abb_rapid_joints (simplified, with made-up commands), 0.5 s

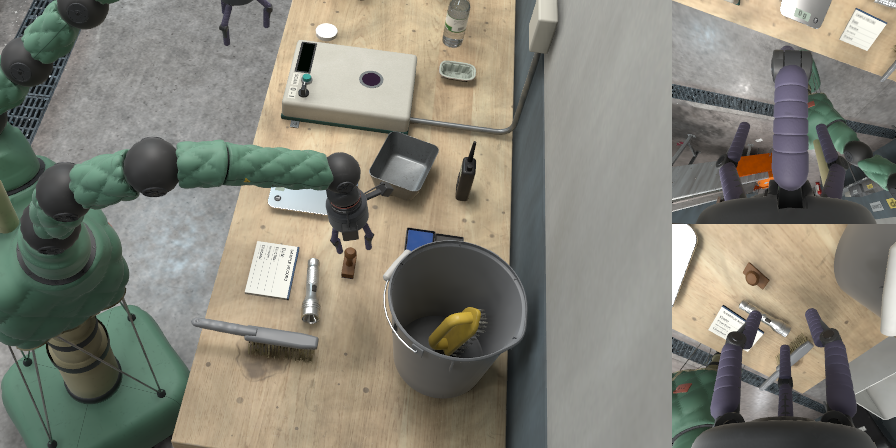R joints 28 12 29 61 -18 60 129, 546 -524 229, 16 -6 -99, 46 -88 12, 58. L joints -35 56 -10 34 -18 111 30, 568 -66 473, 0 0 -100, 0 -100 0, 102. Torso joints 297. Camera -116 -1249 1649, 38 45 -81, 80 -60 4
T_ROB_R: MoveAbsJ [27.8,11.8,28.8,61.1,-18.4,59.9,129.0], v10, fine, tool0;
T_ROB_R: g_MoveTo 57.6;
T_ROB_L: MoveAbsJ [-34.8,56.0,-10.0,34.2,-17.5,110.6,30.2], v10, fine, tool0;
T_ROB_L: g_MoveTo 102.0;
Set_torso [296.8];

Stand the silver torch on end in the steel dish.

T_ROB_R: MoveAbsJ [24.0,11.3,39.4,67.2,-26.0,55.7,124.4], v300, fine, tool0;
T_ROB_L: MoveAbsJ [-34.8,55.8,-9.9,34.6,-17.5,110.4,30.3], v10, fine, tool0;
